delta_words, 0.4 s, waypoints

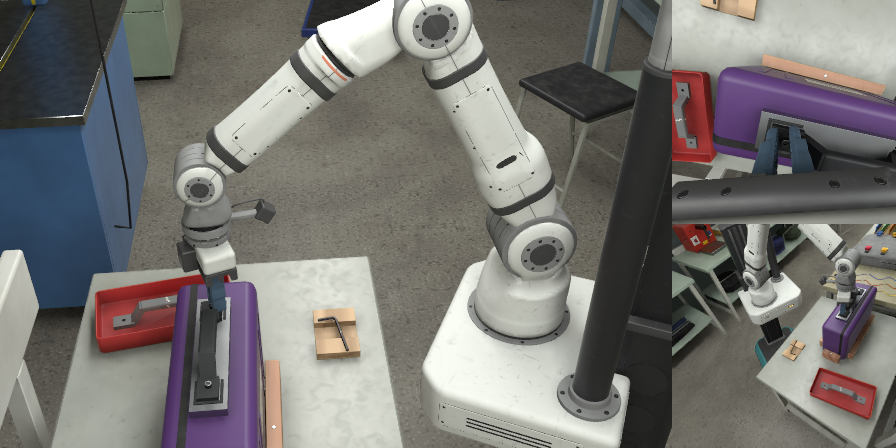R -195 820 941, 0 100 -1, 40 -1 -92, 12. Base. Camera 1793, -1 59 81, 100 2 0

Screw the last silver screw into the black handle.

R left 4 away 4 ccw 50 B500500500
